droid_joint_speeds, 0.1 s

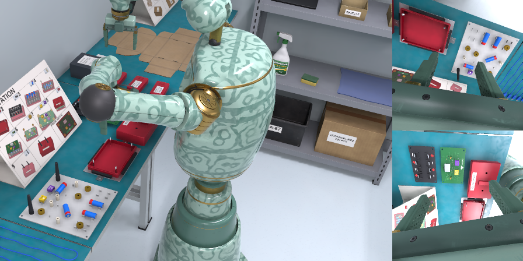R joints 117 56 -102 106 -114 113 -87, 450 -285 319, -1 0 -100, -99 -15 0, 100. L joints 124 42 -114 129 129 -87 104, 353 159 269, 0 -1 -100, 4 100 -1, 62. Torso joints 368. Base. Camera -62 1336 1226, 8 -79 -61, -98 -18 10

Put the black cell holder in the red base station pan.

[-0.46, -0.15, 0.13, -0.39, -0.18, -0.14, 1.85, 0.15, -0.57, 0.47, -0.29, 0.03, -0.89, 0.19, -0.31, 0.53, 0.000, 0.000, 0.000, 0.00]
